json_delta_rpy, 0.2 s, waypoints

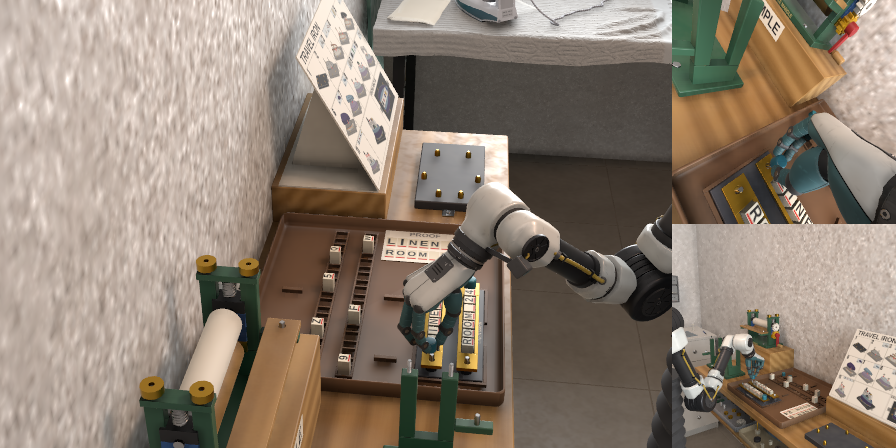R 480 -267 930, 0 0 -100, 100 -3 0, 11, tips 15 33 124, 24 58 125, 6 60 125, -10 42 56, -22 42 51. Base. Camera 1065 734 1874, -33 -77 -54, -92 40 -1

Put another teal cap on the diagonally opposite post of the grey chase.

{"arm": {"position": {"x": -0.5, "y": 1.3, "z": -2.9}, "rotation": {"roll": 0.1, "pitch": 0.1, "yaw": -0.1}, "grip": 0.00, "thumb": {"thumb_x": 1.5, "thumb_y": 15.0, "thumb_z": -4.9}, "index": {"index_x": -1.4, "index_y": -7.2, "index_z": -2.4}, "middle": {"middle_x": -0.1, "middle_y": -7.5, "middle_z": -3.5}, "ring": {"ring_x": -0.2, "ring_y": 0.1, "ring_z": 0.0}, "little": {"little_x": 0.7, "little_y": -0.9, "little_z": 0.8}}}
